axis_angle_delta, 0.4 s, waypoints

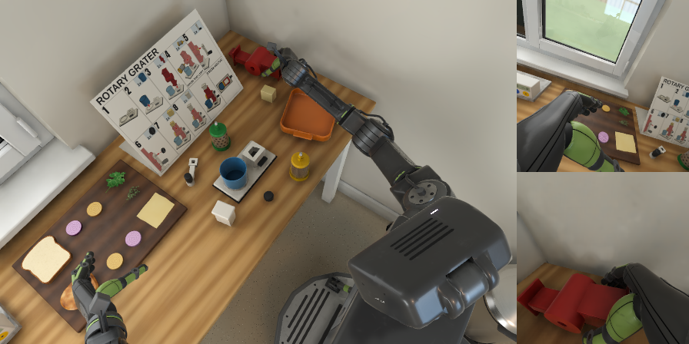R 668 -580 37, 69 3 -72, 5 -100 1, 80, tips 15 -1 125, 21 94 125, 4 95 125, -12 96 122, -28 96 107. L 530 219 266, 29 -75 -59, -93 -37 1, 96, tips 15 12 123, 21 -106 124, 4 -106 125, -13 -107 122, -28 -104 102. Base. Camera 147 186 1003, 30 -36 -88, -83 -55 -6

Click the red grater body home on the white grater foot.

right position: 0.0 -0.1 0.0; rotation: -0.39 -0.59 -0.71 0.2; gripper: 7.2; thumb: 0.0 0.4 0.0; index: 0.0 -0.5 0.0; middle: 0.0 -0.5 0.0; ring: 0.0 -0.4 0.0; little: 0.0 -0.4 0.2
left position: 0.0 0.0 0.0; middle: 0.0 0.0 0.0
